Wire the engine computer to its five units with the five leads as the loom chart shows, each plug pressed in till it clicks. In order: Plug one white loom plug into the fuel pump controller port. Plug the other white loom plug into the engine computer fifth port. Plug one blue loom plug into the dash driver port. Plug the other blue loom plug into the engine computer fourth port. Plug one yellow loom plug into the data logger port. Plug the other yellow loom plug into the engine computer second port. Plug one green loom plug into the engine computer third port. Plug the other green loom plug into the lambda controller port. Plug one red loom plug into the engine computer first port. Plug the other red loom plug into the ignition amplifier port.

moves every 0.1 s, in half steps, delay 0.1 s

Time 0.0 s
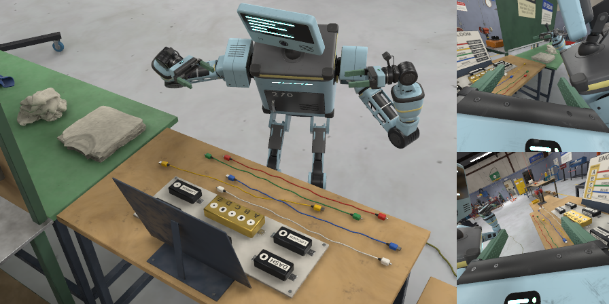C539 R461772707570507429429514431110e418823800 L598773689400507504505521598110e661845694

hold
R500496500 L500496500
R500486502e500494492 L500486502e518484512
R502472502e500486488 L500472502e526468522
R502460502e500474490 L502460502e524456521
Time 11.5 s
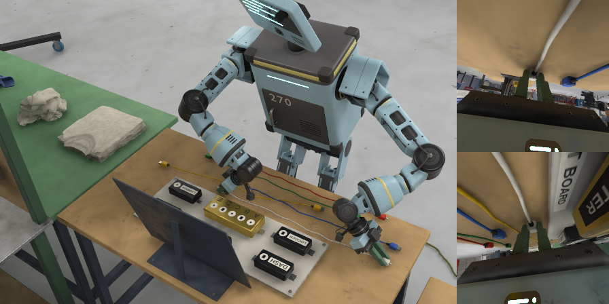C539 R473851632446575539442500419017e454770656 L608851535557571458559500581017e646788583

R500444488492502490500 L471434512503496513500
R499432484491502486500 L460420518507494516500
R497424473485502483500 L446414524508494522500
R495426464482504478500 L435422530509492524500e484468480
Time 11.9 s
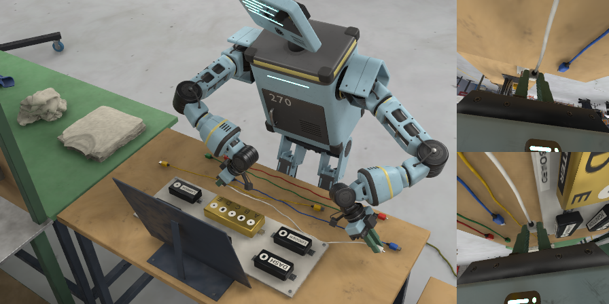C539 R473838628453582534441499419017e450762658 L601836538550578462556503582017e647784582

R494434458479504475500 L421434535511492527500e473460474
R493446456479504475500 L408444539512492529500e465460470
R490458457479504475500 L402458541514490533500e461464472
R489464455479504475500 L397470544514490533500e458468475
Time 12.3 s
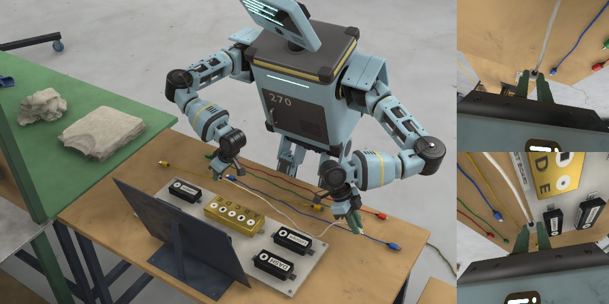C539 R472825620469593521438498421017e443753665 L583823546535589472551508586017e642776577

R489466453477502475500 L393474544512490533500e453480478
R489472455477502475500 L393478544512490533500
R488480457479504475500 L393480544514492533500
R487478452479504475500 L392476541513492535500
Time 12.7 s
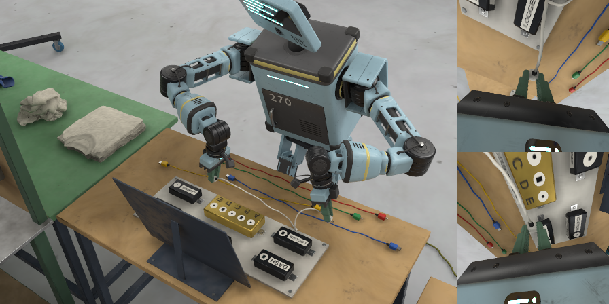C539 R469818610488599505436496423017e437752672 L561817556514597482542511590017e632772572

R488480451479504475500 L393476544512490533500
R488482451477504475500 L393478544512490533500
R490484451477502475500 L391480543512492533500
R487486452479502475500 L391484543512492533500
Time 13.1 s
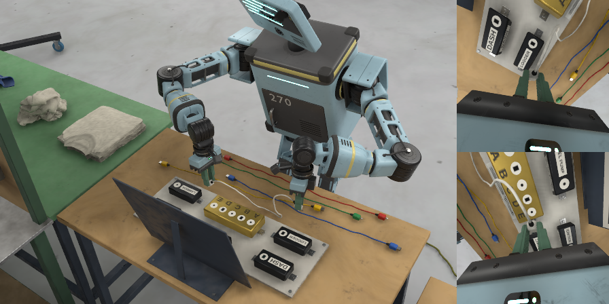C539 R467814599506599489433496426017e434755676 L538812565490599492533511594017e620775570

R488488451479504475500 L391486543512490533500
R488488449477504475500 L391488543512490533500
R488490451477504475500 L391492543510492531500
R486492450477504475500 L393496544510492531500
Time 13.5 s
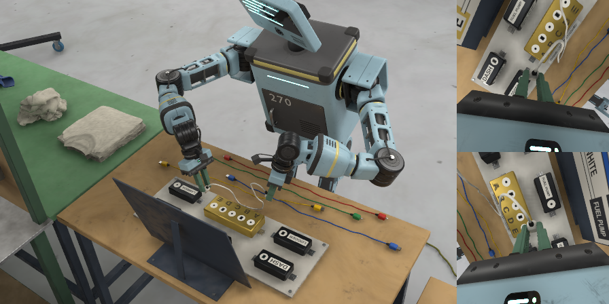C539 R464811589524593473431497428017e433760678 L514809575467595499524509597017e608779570

R486494448479504475500 L391500543510492531500
R486498448479504475500 L392502541510492531500
R486498446477504475500 L391502543510492531500
R486500448479504475500 L394502542510492531500
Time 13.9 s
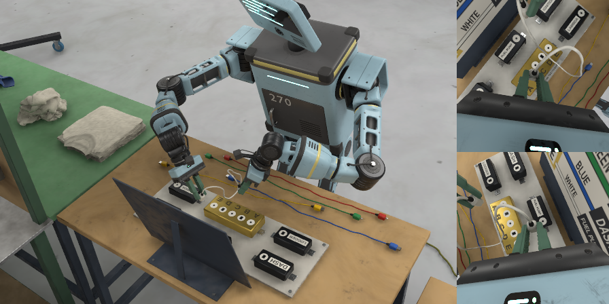C539 R461810578539582458428498430017e433767678 L491809585448585504516505598017e594786573

R489500455480504478500 L400502539509492528500
R490502461483504482500 L414502533507492524500
R491500472488502487500 L436500526506494520500
R495500483491500492500 L458500516503496513500
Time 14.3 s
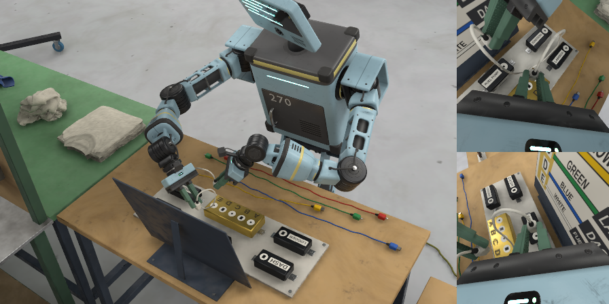C539 R458810568549569447427500432017e436774675 L471809593432573507510501599017e582792578

R498500491 L480502506501498506500
hold
L500500500
hold
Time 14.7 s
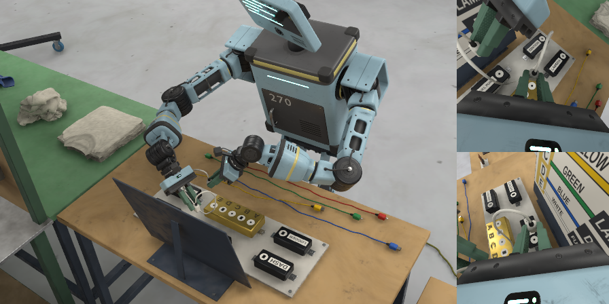C539 R458810567551566445427500432017e438776674 L467810595429570506509500600017e579794580

hold
hold
hold
hold
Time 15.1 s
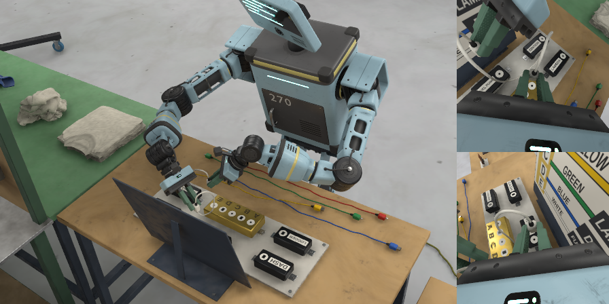C539 R458810567551566445427500432017e438776674 L467809595429570506509500600017e579794580

hold
hold
hold
R504516503498500498500 L501516504
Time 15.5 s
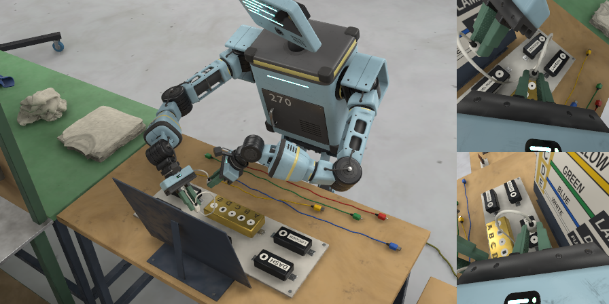C539 R458810567551566445427500432017e438776674 L467809595429571506509500600017e579794580

R505536505 L502536509
R509560508 L503560515502500502500
R511572508498500498500 L503572517
R510576510 L503576515
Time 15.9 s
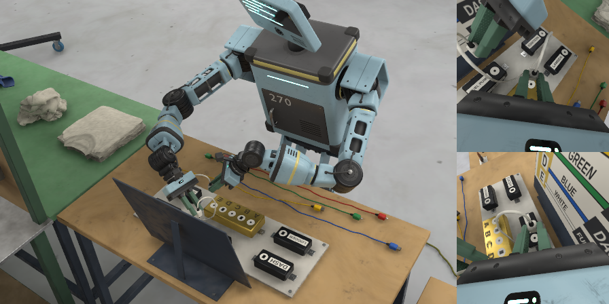C539 R459819568552565444427500432017e438780675 L468819597429570507509500600017e580798582

R508566510 L502566511e512526513
R505548507 L501550504
R503534505 L500534500
R502520502 L500520500
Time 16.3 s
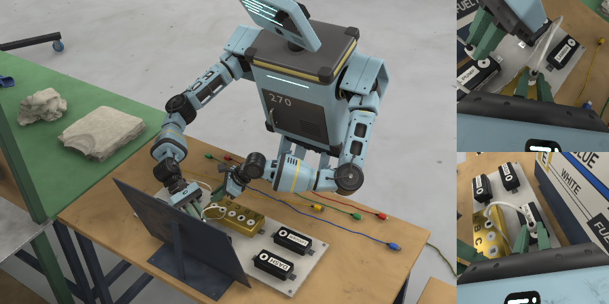C539 R460832570552564444427500432017e440787677 L468831599429570507509500600017e583804585

R500510500 L500510502
L502504500
hold
L500500500
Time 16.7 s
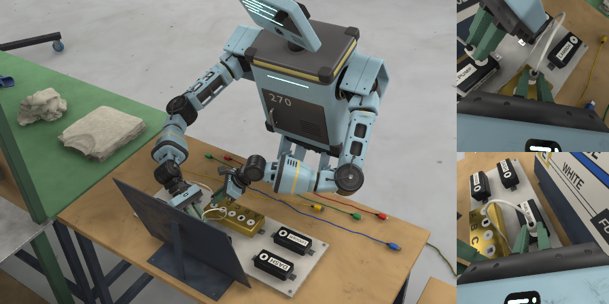C539 R461834570552564444427500432017e440789676 L468833599429570507509500600017e583805586

hold
hold
R500500500498500500500
hold
hold
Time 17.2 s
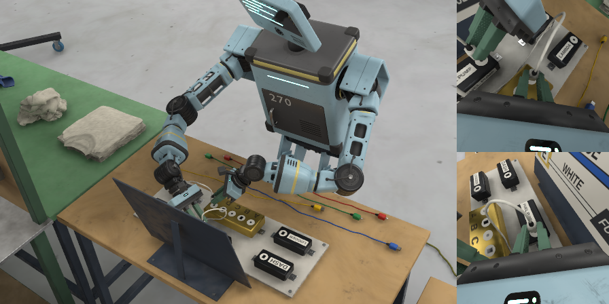C539 R461834570552564443427500432017e440789677 L468833599429570507509500600017e583805586

L500500500
R500504500 L500504500
R500506500 L502506500
R500510500 L502510502
R500510500 L500510500
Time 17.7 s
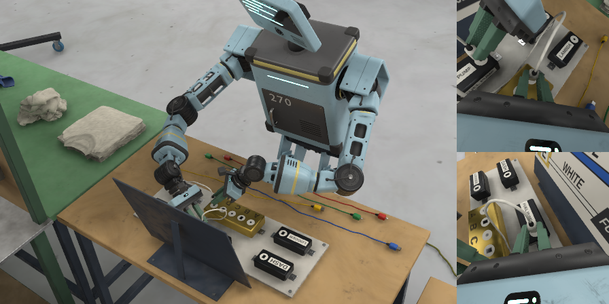C539 R461835570552564443427500432017e440789677 L468834599429570507509500600017e583806586

R500512500 L500512500
R500510500 L500510500
R500512500 L500514500
R500516500 L500516500
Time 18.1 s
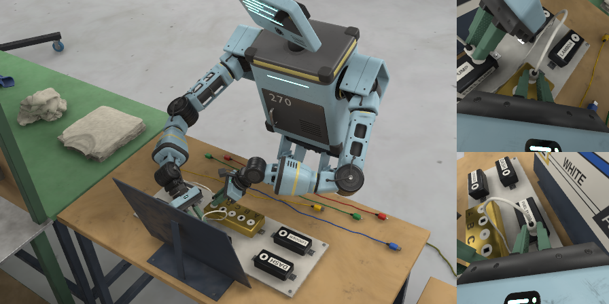C539 R460837570552563443427500432017e441790676 L468836599428569507509500600017e584807586

R500518500502500500500 L500520500
R500522500 L500522498
R502524500 L500526498
R500526500 L500528498
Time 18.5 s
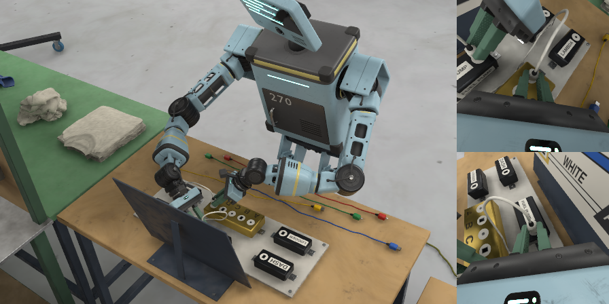C539 R460838570553563443426500432017e442791676 L468837599427568507509500600017e584807587

R500526500
hold
hold
R500512500 L500514498
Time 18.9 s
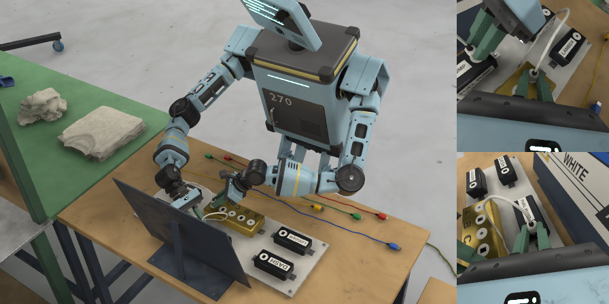C539 R460839570553563442426500432017e442792676 L468838599427568507509500600017e584808587

R500504500 L500506498
R500500500 L500502498
R500498500 L500500498
hold
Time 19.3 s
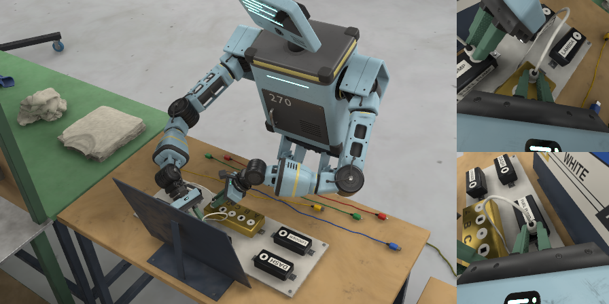C539 R460839570552564443426500432017e442791676 L468838599428569507509500600017e584808587

R500496500
hold
hold
R500500500500500500510 L500500498500498500510
R500502500500500500509 L500500498500498500509
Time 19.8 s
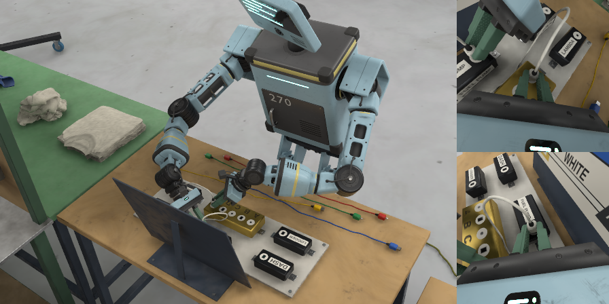C539 R460839570552564444427500432017e442791676 L468838599429570507509500600018e584807587

R500504500 L502502502500500500500
hold
hold
hold
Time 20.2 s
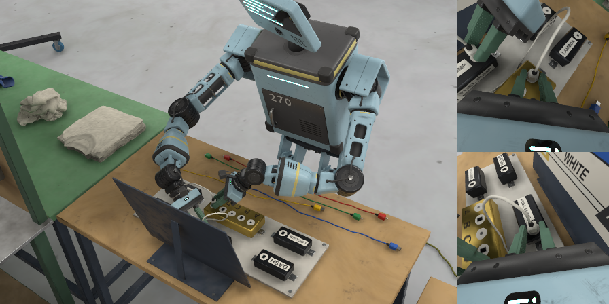C539 R460839569552564444427500432026e442791676 L468838599429570507509500600026e584807587

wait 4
R500504502
hold
hold
hold
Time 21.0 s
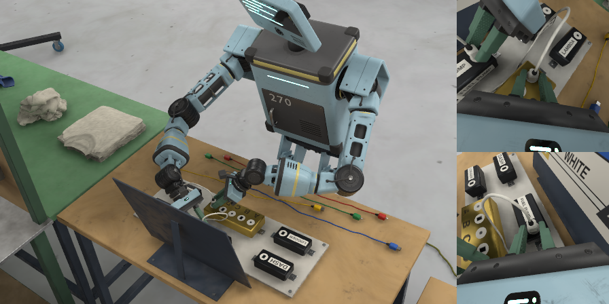C539 R460839570552564444427500432026e442791676 L468838599429570507509500600026e584807587

R494486507e486488509 L511484498
R487468516e476478520 L523464497500500498500
R483446525503500505500 L538442495497502493500
R488432530508498510500 L548428493495504487500
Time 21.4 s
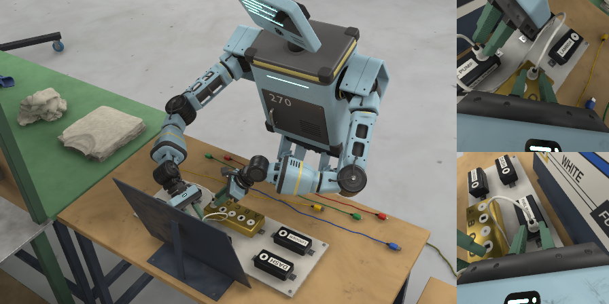C539 R459835572552565444426500432026e439789678 L471833599429570507509500600026e586806585

R496424532515498515500 L560422486493506476500
R508426532520498522500 L569426479490508467500
R515442538523498525500 L580444476491508465500
R518460542523496525500 L593464472491508465500
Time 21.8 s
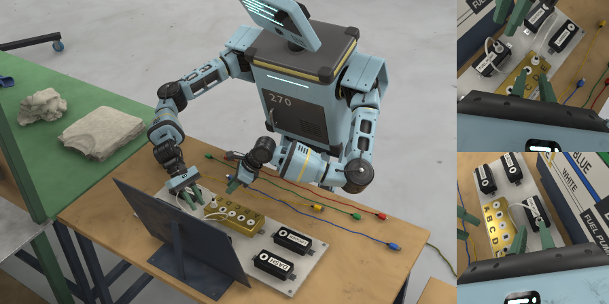C539 R459819579543577453427498431026e432776682 L485817595443582504514504599026e588794578

R519476545523496525500 L602486470491508465500
R521486547523496525503 L607500467491508465503
R522498553525496526500 L609512467490508467500
R523506556523498527500 L609516465490508467500
